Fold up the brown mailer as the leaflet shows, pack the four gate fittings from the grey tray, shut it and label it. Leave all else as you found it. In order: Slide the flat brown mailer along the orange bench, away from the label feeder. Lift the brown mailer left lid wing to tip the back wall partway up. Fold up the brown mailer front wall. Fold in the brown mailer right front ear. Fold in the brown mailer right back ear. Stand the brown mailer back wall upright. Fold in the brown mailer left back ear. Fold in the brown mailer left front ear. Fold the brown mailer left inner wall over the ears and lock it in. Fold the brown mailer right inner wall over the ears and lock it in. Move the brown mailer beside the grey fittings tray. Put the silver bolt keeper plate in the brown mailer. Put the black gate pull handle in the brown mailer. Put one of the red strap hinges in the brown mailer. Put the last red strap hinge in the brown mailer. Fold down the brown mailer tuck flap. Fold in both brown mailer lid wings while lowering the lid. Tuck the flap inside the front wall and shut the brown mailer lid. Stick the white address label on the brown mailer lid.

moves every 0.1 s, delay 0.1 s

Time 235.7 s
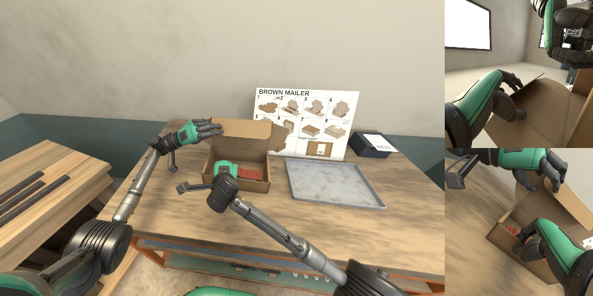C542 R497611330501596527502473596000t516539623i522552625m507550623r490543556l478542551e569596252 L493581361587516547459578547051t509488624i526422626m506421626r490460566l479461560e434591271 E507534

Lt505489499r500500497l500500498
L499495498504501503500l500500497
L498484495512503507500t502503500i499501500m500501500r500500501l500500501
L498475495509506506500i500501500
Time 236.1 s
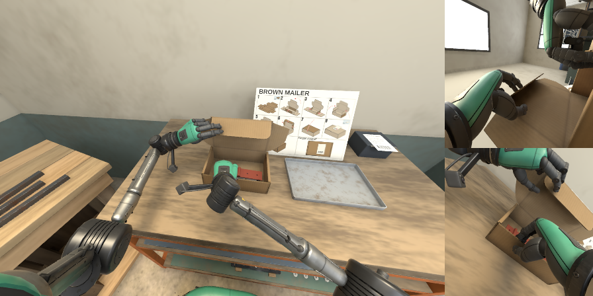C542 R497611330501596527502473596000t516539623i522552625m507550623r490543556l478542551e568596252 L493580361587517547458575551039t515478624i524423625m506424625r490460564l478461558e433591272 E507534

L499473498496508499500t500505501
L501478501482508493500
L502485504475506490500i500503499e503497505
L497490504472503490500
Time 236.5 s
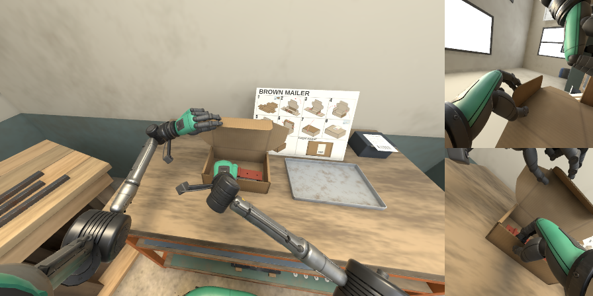C542 R497611330501596527502473596000t516539623i522552625m507550623r490543556l478542551e568596252 L493570360591518537465580548045t515483624i524422626m506423625r490460566l478461560e432588275 E507534

L488494502472500490500
L479495501472498491500i500501500
L475497500472497492500i500499501
Rt500521491m498490494 L474497500472497492500
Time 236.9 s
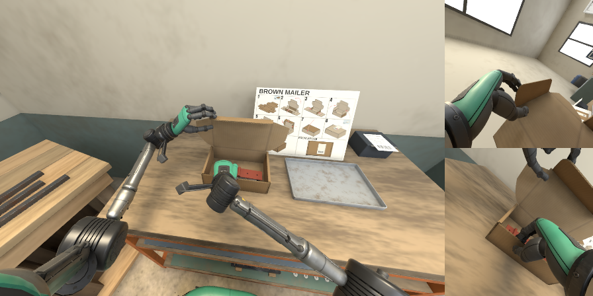C542 R497611330501596527502473596000t516539623i522552625m507550623r490543556l478542551e568596252 L488568360594518529477597513044t515483625i524425625m506423625r490460566l478461560e431590272 E507534

L474497500472497492500
L475497500472497492500e479505479
L475497500472497492500
L480498500478497493500
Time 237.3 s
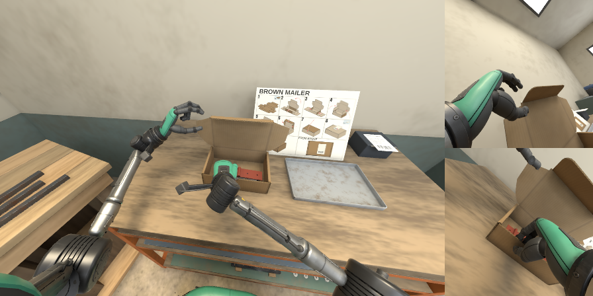C542 R497611330501596527502473596000t515538623i522552625m502550623r490543556l478542551e569596252 L478567360595518526489596474045t515483625i524423626m506423625r490460566l478461560e424593264 E507534

L489498500488498496500
hold
Rt499521490i498486493
L501500499
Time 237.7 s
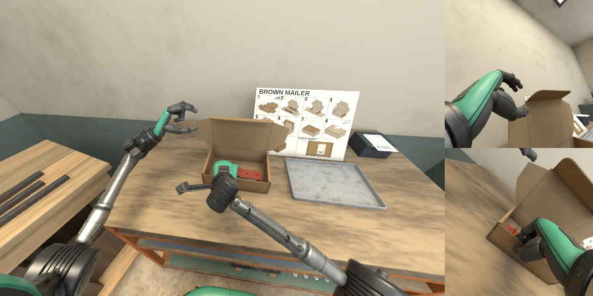C542 R497611330501596527502473596000t515538623i522552625m502550623r490543556l478542551e569596252 L473566361595517526494591459045t515483625i524423626m506423625r490460566l478461560e420594259 E507534

hold
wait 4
R500498499t499511496i499493497m502494496 L486495507489498498500t500495500i500506500m500505500
R500497499t500501500i500499500m500499500 L473491515478495496500
Rt500499500i500501500m500501500 L469496519472493496500t500495500i500506500
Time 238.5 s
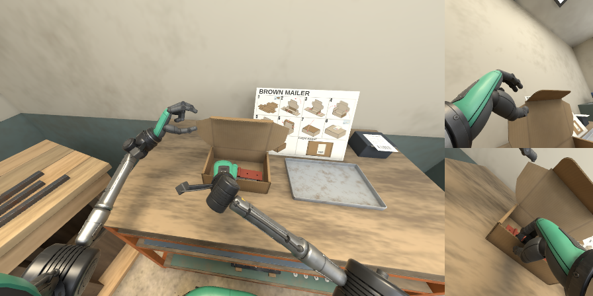C542 R497611330501596527502473596000t514538623i523551625m502549623r490543556l478542551e568596252 L472566361595517525495589456043t515483625i524424626m506424625r490460566l478461560e418593259 E507534

Rt500499500i500502500m499502500 L476505518471493496500t500495500i500505500m500505500e468483495
R500498499t500499499i500502499m499502499 L486514515471492495500t500495500e469482494
R500496500t500498500i500503500m499503500 L493518513471492495500t500491498i499506499m500504499r500500499l501500499
R500487499t500491500i501513500m501511501r500499502l500500503 L499521509472493495500t500498500i500500499m500501500r499500500l501500500
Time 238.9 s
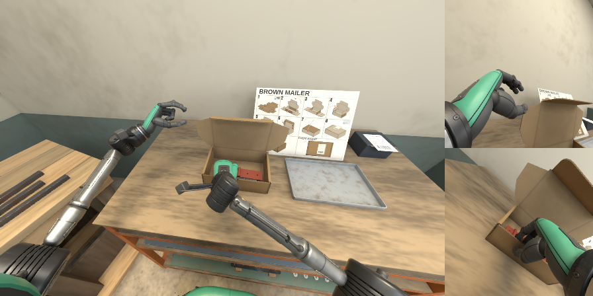C542 R497610330501596528502472596002t515535623i523554625m501552623r490543556l478542551e569596252 L462567369594521527507565425030t515476625i524432626m506431625r490460566l478461560e406587257 E507534

R501477499t500491501i500514501m502514502r500498506l501498505 L502520507472493496500i500499500
R506467498501501502500m504512502r500498505l501497506 L508518504476494496500
R515464499501501506500i500504500r500497504l500499503 L512515503481495497500
R538469502504503515500m503503500r500498503l500500502 L521511502489497498500
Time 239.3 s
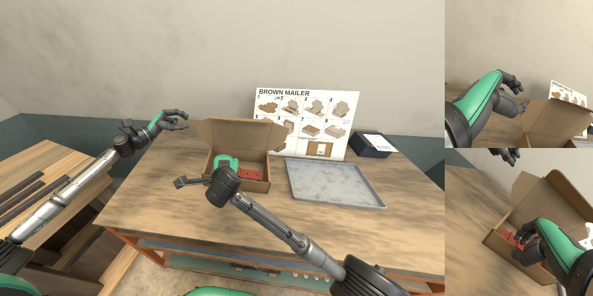C542 R498602330500596528502472596024t514527624i523567625m503565625r490541560l479540556e568595254 L463576372593525527518533407027t515474625i524432625m506432625r490460566l479461560e395576257 E507534

R559478505506504524500r500499503l500500502 L528506502r501500500
R572486507508505529500m501501500l501499503e562501450 L532503500
R574488508509504529500r500500502 L529501499
R573490509509504529500r500501502 L517501499
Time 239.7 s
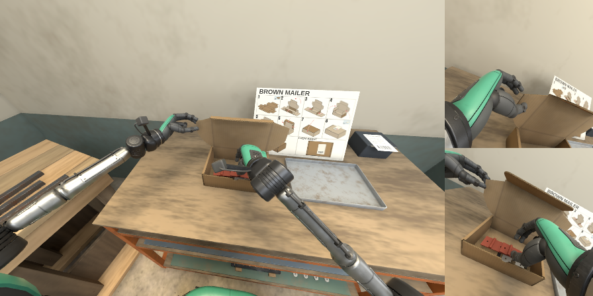C542 R517592332475590535515468594027t515526624i523568625m506568625r490539564l478540559e584596243 L472579373593525527521523405027t515474625i524432626m506432625r490460566l479461560e394571262 E507534

R572490510509504529500
R571488513509503530500 L500500500
R569485517509502530500
R564483524509502530500
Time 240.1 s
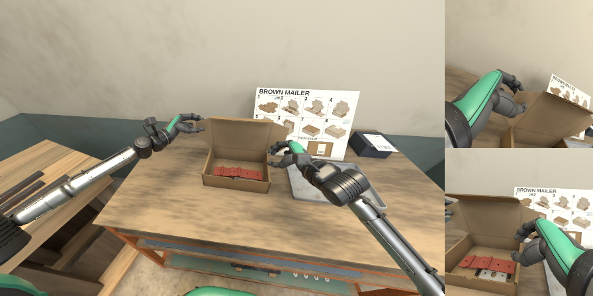C542 R544587337444569546533468589027t515526624i523568625m506568625r490540566l479539560e603590222 L477579373593526527521524405027t515474625i524432626m506432625r491460566l479461560e395570264 E507534

R556481531509502529500
R538483538508501526500
R518488542506500521500
R495495533504500513500
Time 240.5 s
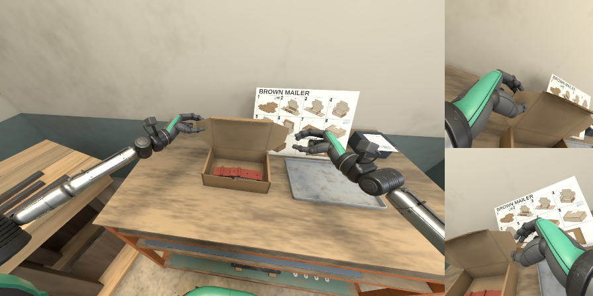C542 R565579349423537553546474585027t515526624i523568625m506568625r490540566l479539560e614579222 L477579373593526527521524405027t515474625i524432626m506432625r491460566l479461560e394570265 E507534

R477500522
R467504512
R470503509
R481502505
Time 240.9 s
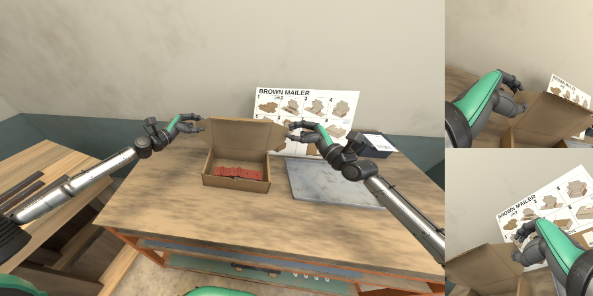C542 R560578359420526554549477584027t515526624i523568625m506568625r490540566l479539560e608584232 L477579373593526527521524405027t515474625i524432626m506432625r491460566l479461560e395569264 E507534

hold
hold
hold
hold
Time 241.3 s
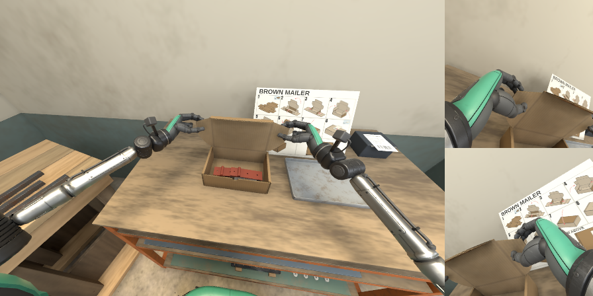C542 R555579361420526554549477584027t515526624i523568625m506568625r490540566l479539560e603588234 L477579373593526527521524405027t515474625i524432626m506432625r491460566l479461560e395570264 E507534

hold
R499500500
L500500501
hold
R500500500
hold
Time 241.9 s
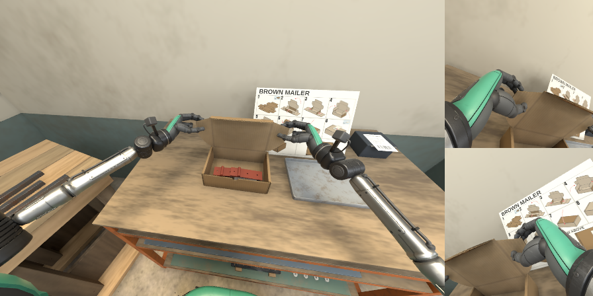C542 R555579361420526554549477584027t515526624i523568625m506568625r490540566l479539560e603588234 L477579373593526527521524405027t515474625i524432626m506432625r491460566l479461560e395570265 E507534

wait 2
Rt500505500i500496500m500495500 Lt500494500i500506500m500505500
hold
Ri500496500m500495500 Lt500494500i500506500m500505500
Rt500504500i500496500m500495500 Lt500495500i500506500m500505500
Ri500496500m500495500 Lt500495500i500506500m500505500
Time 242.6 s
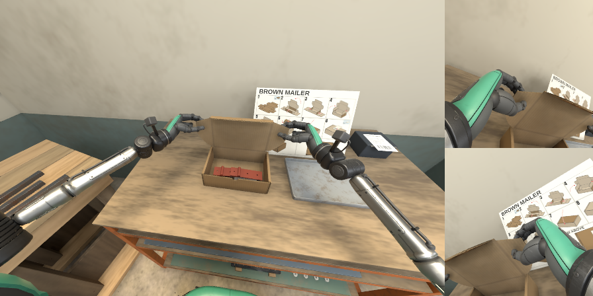C542 R555579361420526554549477584018t515530624i523564625m506563625r490540566l479539560e603588234 L477579373593526527521524405016t515469625i524438626m506436625r491460566l479461560e395570265 E507534

Rt500504500i500496500m500495500 Lt500495500i500506500m500505500
Rt500504500i500496500m500495500 Lt500494500i500506500m500505500
Rt500504500i500496500m500495500 Lt500494500i500506500m500505500
Rt500504500i500495500m500495500 Lt500499499m500505500
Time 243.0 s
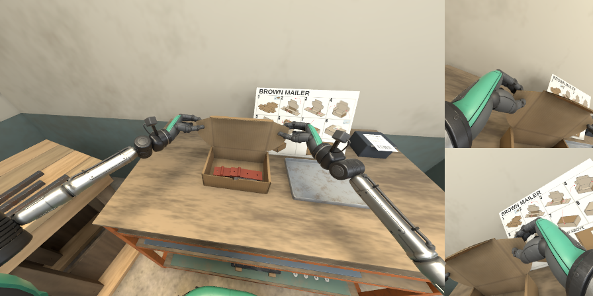C542 R555579361420526554549477584009t515534624i523559625m506557625r490540566l479539560e603588234 L477579373593526527521524405005t515464625i524444626m506442625r491460566l479461560e395570265 E507534

Rt500504500i500495500m500495500 Lt500499499i499502499m500505500
Rt500504500i500495500 Lt500492498i499505498m500500499
Rt500501500i500499500m500499500 Lt501487497i499506498m500501499r500500499l500500499
Rt501505498i499498499m500498498r500500499l500500499 Lt501483496i499507498m500502498r500500497l500500497
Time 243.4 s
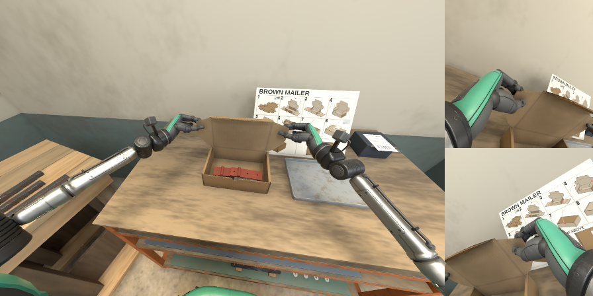C542 R555579361420526554549477584002t515537625i524555626m506553626r490540566l479539560e603588234 L477579373593526527521524405002t515464625i524446626m506448625r491460566l479461560e395570265 E507534

R499500500t501510496i499496498m500496497r500500497l500500497 Lt501484495i498509497
Rt501512496i499494498m500495497l501500497 Lr500500497l501500497
Rr500500497 Lr500500497l501499497
Ri499494498m499494498r500500497l501501497e507494500
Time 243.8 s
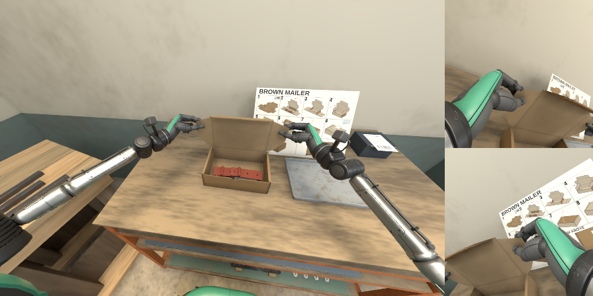C542 R555579361420526554549477584000t515539624i524555625m507552625r490540564l479539558e603588234 L477579373593526526520523405000t515462625i525446626m506447624r491460563l479461557e395570265 E507534

Re514486502 Lr499500497l500500498
Rr500500497e518482503 Lr499500497l500500498
Rr500500497l500500498e517482503
Re514484503 Lr500499498l500499498
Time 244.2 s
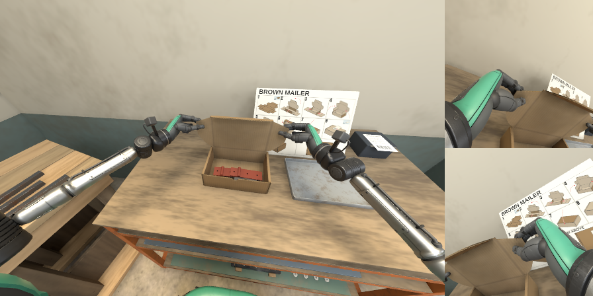C542 R555579361420526554549477584000t515539624i524554626m506552625r490540560l479540555e607584235 L477580373593526526520523405000t515462625i525446626m506447624r490460560l479460554e395570265 E507534

Rm500495497r500501498l500500498e512485503
Re510487503
Re509488503 Lr500499499l500499499
Rr499501499l500501499e508489503
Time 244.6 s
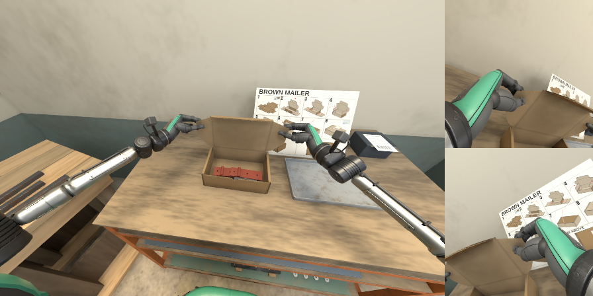C542 R555579361420526554549476584000t515539624i524554626m507552625r491541558l479540553e612578236 L477580373593526526520523405000t515462625i525446626m506447624r490459558l479459552e395570265 E507534

R499500499500501500500e506492502 L501499500500498500500
R497500497500509500500e491513494 L502498497500491500500r500499499e489478505
R494500494500519500500r500501499l500501499 L502498493501481500500
R492500490500526500500 L502499489501473500500
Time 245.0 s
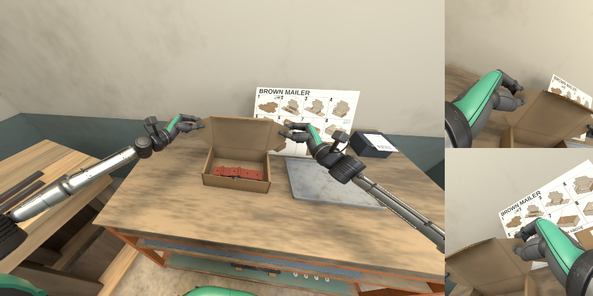C543 R554579361422526557552476582000t515539624i524554626m507552625r490541557l478541552e613576236 L477579373592526530524523406000t515462625i525446626m506447624r490458557l478458551e393566265 E507534

R491501487500528500500e445552485 L503500485501471500500
R489500485500527501500e444543488 L506500482500474500500
R485500484500523501500 L510500480500478500500e512517504
R481500485500520500500 L514499480500481500500
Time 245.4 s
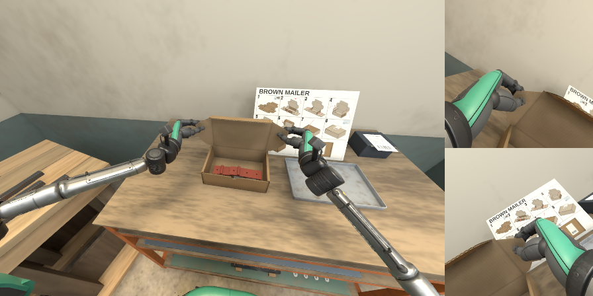C542 R553579357447527580577477559000t515539624i524554626m507553626r490542556l478542551e595594230 L477580369575526561556523420000t515461625i525446626m506447624r490458556l478458551e391560267 E507534

R477501488500517500500 L519500480500483500500m499504498r499499499
R474500493500516500500 L523499483501484500500
R473501496500515500500e459509512 L525499486501485500500
R477502494500513500500e477503512 L520501486500488500500
